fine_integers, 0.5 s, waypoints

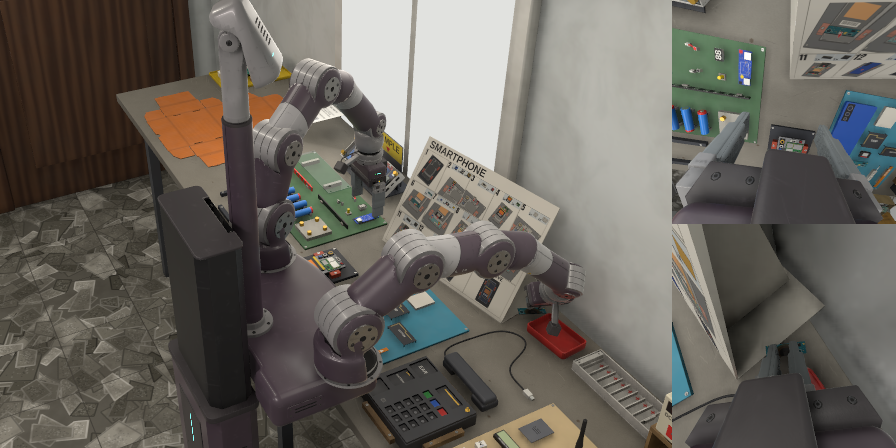R 623 -75 34, 21 58 -78, 94 -34 0, 16. L 407 348 134, 0 0 -100, 0 -100 0, 94. Base. Camera -520 -1237 1354, 38 72 -58, 89 -47 0
62289,-7516,3437,-21752,-15225,-7526,1586,40704,34820,13447,-31410,0,31,9400,0,0,0

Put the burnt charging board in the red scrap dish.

62653,-6815,1464,-21623,-14992,-7404,1586,40694,34810,13454,-31403,0,32,9400,2,-2,0
